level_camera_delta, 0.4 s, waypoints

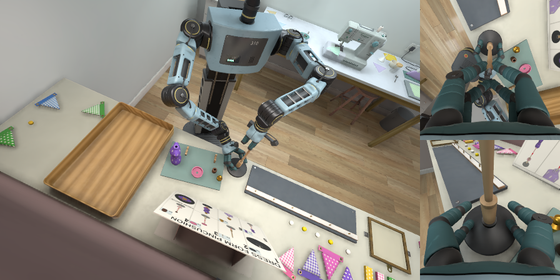R 303 895 403, 55 43 -72, -80 0 -61, 59, tips 19 -38 131, 19 37 131, -19 37 131, -19 -38 130. L 292 690 414, 0 100 0, -70 0 -71, 4, tips 19 9 131, 19 -11 131, -19 -4 130, -19 6 130. Base. Camera 937, 14 85 51, 99 -16 0

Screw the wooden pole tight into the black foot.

R499505501501500501500t500500500i500500500m500497500r500504501 L519501505500621500496t499483491i500526486m500522487r500479488 B500500500
